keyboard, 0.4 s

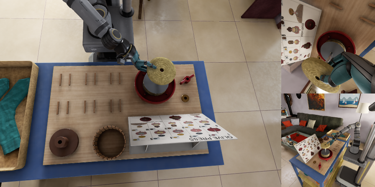R 114 646 325, 95 -3 -30, 3 100 -1, 12, tips 13 25 104, 17 49 105, 3 50 105. Base. Camera 1692, 8 95 31, 100 -9 0

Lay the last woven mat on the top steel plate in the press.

> f6 x12
